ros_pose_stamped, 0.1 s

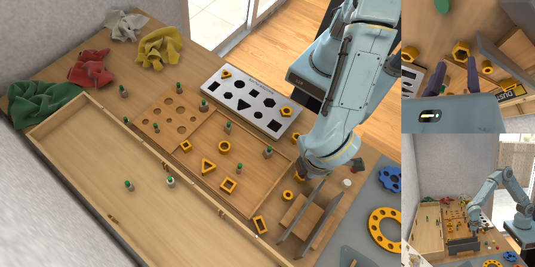R 552 172 57, -6 4 -100, 65 76 -1, 43. Base. Camera 918 157 737, -35 -36 -87, -68 73 -3
pose: {position: {x: 0.5516, y: 0.1723, z: 0.0574}, orientation: {x: -0.346, y: -0.938, z: -0.008, w: 0.035}}
gripper: {position: 0.0429}
base: {forward: 0.0000, left: 0.0000, turn_left: 0.000}

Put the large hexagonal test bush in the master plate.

pose: {position: {x: 0.5545, y: 0.1744, z: 0.0534}, orientation: {x: -0.346, y: -0.938, z: -0.012, w: 0.037}}
base: {forward: 0.0001, left: 0.0002, turn_left: 0.000}
